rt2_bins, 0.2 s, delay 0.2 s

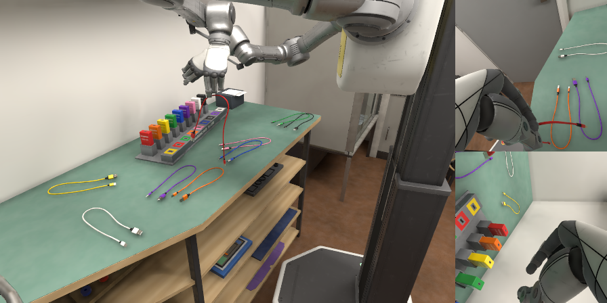R 666 -129 1078, 73 -22 -64, 28 96 0, 10, tips 15 32 134, 17 69 135, 7 47 81, -11 44 71. L 496 61 1095, 18 -15 -97, 30 -93 20, 0, tips 19 -48 123, 19 -58 125, 7 -48 68, -11 -47 60. Base. Camera 127 865 1373, 33 -82 -48, -94 -35 -4

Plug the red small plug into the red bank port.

0 128 128 128 128 128 128 229 128 128 128 128 128 128 128 128 128 128 128 128 144 128 157 127 120 100 255 128 128 128 128 128 128 128 128 128 128 128 128 128 128 128
